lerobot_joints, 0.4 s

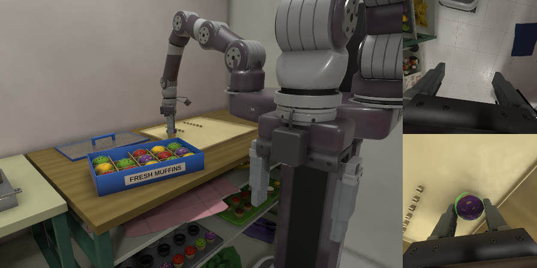R joints 94 61 -4 98 0 25 -49, 29 -624 46, 0 1 -100, 71 70 0, 53. L joints -2 32 12 100 0 36 2, 466 174 173, 0 0 -100, 0 100 0, 94. Torso joints 746. Base. Camera 747 283 358, -68 -67 -28, -70 72 -2
{"right_j1.pos": 94.1, "right_j2.pos": 61.3, "right_j3.pos": -3.8, "right_j4.pos": 97.9, "right_j5.pos": 0.1, "right_j6.pos": 25.0, "right_j7.pos": -48.7, "right_grip.pos": 57, "left_j1.pos": -1.8, "left_j2.pos": 32.0, "left_j3.pos": 11.7, "left_j4.pos": 100.4, "left_j5.pos": 0.0, "left_j6.pos": 36.0, "left_j7.pos": 1.9, "left_grip.pos": 100, "t1.pos": 746.4, "forward.pos": 0.0, "left.pos": 0.0, "turn_left.pos": 0.0}

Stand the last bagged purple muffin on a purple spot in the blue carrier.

{"right_j1.pos": 94.0, "right_j2.pos": 61.3, "right_j3.pos": -3.8, "right_j4.pos": 97.8, "right_j5.pos": -0.1, "right_j6.pos": 25.0, "right_j7.pos": -48.4, "right_grip.pos": 51, "left_j1.pos": -1.8, "left_j2.pos": 32.0, "left_j3.pos": 11.7, "left_j4.pos": 100.3, "left_j5.pos": 0.0, "left_j6.pos": 36.0, "left_j7.pos": 1.9, "left_grip.pos": 100, "t1.pos": 746.4, "forward.pos": 0.0, "left.pos": 0.0, "turn_left.pos": 0.0}
